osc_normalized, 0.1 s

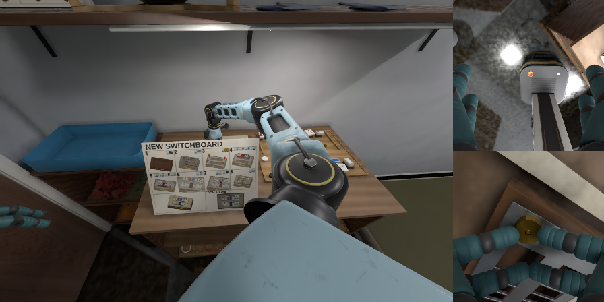R 507 -513 42, 3 8 -100, -94 33 0, 14, tips 18 -15 107, 19 15 106, -19 6 103, -19 -6 103. L 523 142 271, 0 0 -100, 0 -100 0, 112, tips 19 66 131, 19 -66 131, -19 -66 131, -19 66 131. Base. Head -54 46. Camera 100 -66 627, 40 -57 -72, -81 -58 0

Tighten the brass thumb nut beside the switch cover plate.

[0.006, -0.001, -0.004, -0.002, -0.001, -0.102, 1.00, 0.000, 0.000, 0.000, 0.000, 0.000, 0.000, 0.000, 0.003, -0.007, 0.000, -0.001, -0.007, 0.000, 0.000, 0.000, 0.000, 0.000, 0.000, -1.00, 0.000, 0.000, 0.000, 0.000, 0.000, 0.000, 0.000, 0.000, 0.000, 0.000, 0.000, 0.000, 0.000, 0.000, 0.000, 0.000, 0.000]
